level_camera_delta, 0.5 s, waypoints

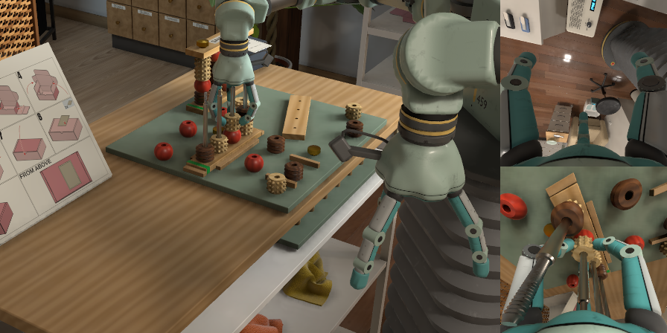R -14 736 1580, 0 100 0, 10 0 -100, 33, tips 0 -25 146, 21 12 145, -21 12 145. L 199 516 759, 0 100 0, -19 0 98, 142, tips 0 82 147, 71 -41 147, -71 -41 147. Base. Camera 826, 2 48 88, 100 -3 0

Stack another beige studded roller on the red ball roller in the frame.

R500478500500500500512t500493500i507504500m493504500 L500500500 B500500500
